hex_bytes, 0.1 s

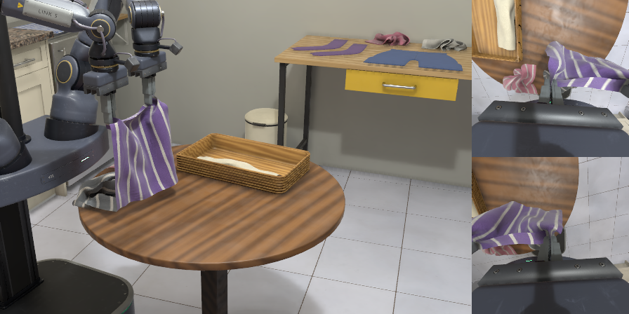R -307 463 1338, 1 100 0, -45 0 -89, 2. L -230 461 1487, 0 100 0, -45 -1 -89, 2. Camera 731, 0 39 92, 100 0 0

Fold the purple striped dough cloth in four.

800803835800800800F447F980A83D800800800FFF
